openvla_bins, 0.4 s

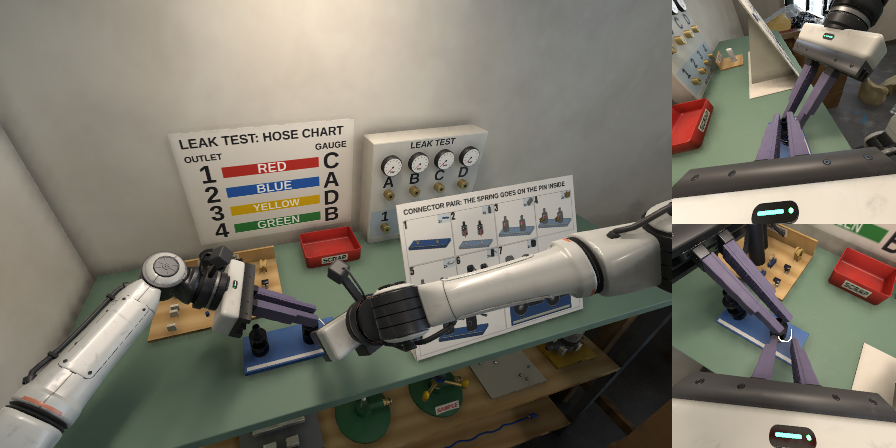R -22 208 599, -39 39 84, 78 -34 52, 24. L -52 172 591, 85 35 40, 16 55 -82, 12. Base. Camera 557, 0 -83 -56

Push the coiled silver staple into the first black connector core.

126 129 126 129 147 141 37 128 128 128 128 128 128 17 128 128 128
